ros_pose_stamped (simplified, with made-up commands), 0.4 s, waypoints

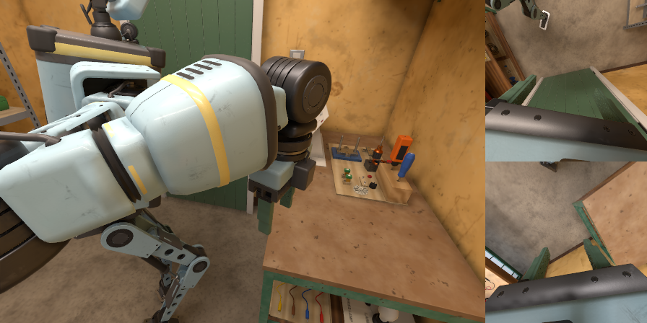R 163 -559 329, 1 0 -100, 94 35 1, 66. L 191 515 369, 1 0 -100, -26 96 0, 110. Base. Camera -46 -758 602, 48 70 -52, 83 -56 1
right_pose: {position: {x: 0.1626, y: -0.5589, z: 0.3292}, orientation: {x: 0.571, y: 0.821, z: 0.003, w: 0.002}}
right_gripper: {position: 0.0656}
left_pose: {position: {x: 0.1906, y: 0.5147, z: 0.3687}, orientation: {x: -0.133, y: 0.991, z: 0.000, w: 0.007}}
left_gripper: {position: 0.1100}
base: {forward: 0.0000, left: 0.0000, turn_left: 0.000}

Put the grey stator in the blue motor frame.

right_pose: {position: {x: 0.1634, y: -0.5585, z: 0.3293}, orientation: {x: 0.571, y: 0.821, z: 0.002, w: 0.002}}
left_pose: {position: {x: 0.1914, y: 0.5153, z: 0.3681}, orientation: {x: -0.133, y: 0.991, z: 0.000, w: 0.006}}
base: {forward: 0.1181, left: 0.0200, turn_left: 0.116}
